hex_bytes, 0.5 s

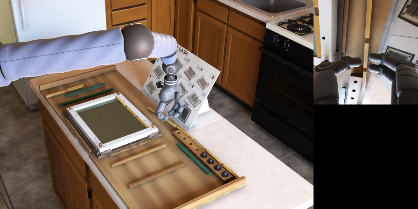R 68 1104 1595, 0 100 0, 77 0 64, 17, tips 0 -22 158, 15 18 160, -15 18 160. Base. Camera 1150, 0 54 84, 100 -1 0

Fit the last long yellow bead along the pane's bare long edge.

8078047FB800800800E6080080E80E800812805800812805800800800
